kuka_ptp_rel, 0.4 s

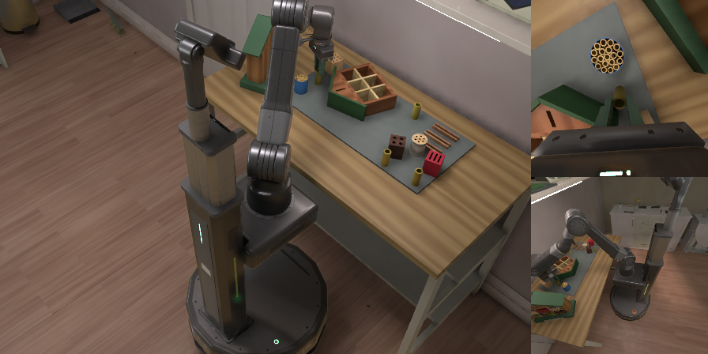R joints -35 45 70 0 65 55, 567 276 76, 0 0 -100, 34 94 0, 24. Torso joints 379. Base. Camera -716 -842 1387, 44 49 -75, 74 -67 0

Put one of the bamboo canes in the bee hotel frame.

PTP_REL {A1 0.17, A2 -1.92, A3 -1.77, A4 -0.01, A5 3.75, A6 -0.18}
GRIP(18.0)
